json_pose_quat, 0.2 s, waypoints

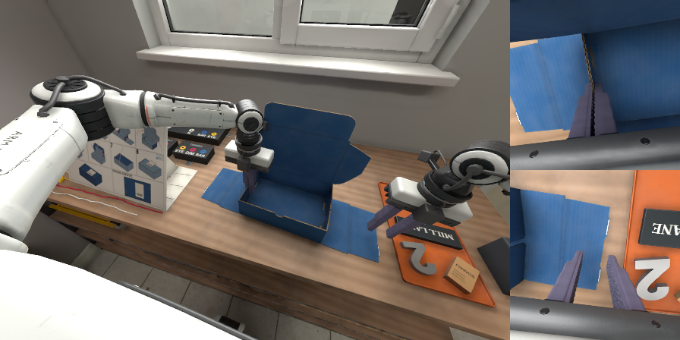R 463 -228 825, 1 11 -99, -7 -99 -11, 38. L 490 157 815, 0 0 -100, -7 -100 0, 2. Base. Camera 145 25 1275, 67 22 -71, 32 -95 0
{"right": {"position": [0.463, -0.228, 0.825], "rotation": [0.056, -0.998, 0.036, -0.005], "gripper": 0.038}, "left": {"position": [0.490, 0.157, 0.815], "rotation": [0.000, 0.999, -0.036, -0.002], "gripper": 0.002}, "base": [0.000, 0.000, 0.000]}

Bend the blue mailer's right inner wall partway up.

{"right": {"position": [0.464, -0.228, 0.824], "rotation": [0.055, -0.998, 0.036, -0.004]}, "left": {"position": [0.491, 0.158, 0.806], "rotation": [-0.001, 0.999, -0.036, -0.001], "gripper": 0.000}}
